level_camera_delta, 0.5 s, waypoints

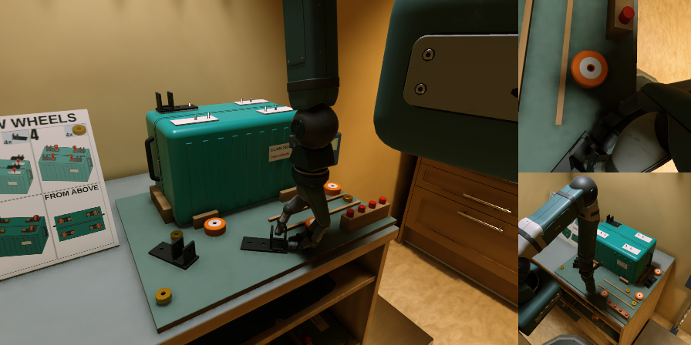R 61 357 488, -60 80 7, 79 60 -9, 19, tips 15 30 124, 21 64 125, 4 64 125. Base. Camera 399, 0 41 91, 100 -1 0

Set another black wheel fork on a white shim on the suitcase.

R500500500500500500492t500504500i500496500m500495500 B500500500
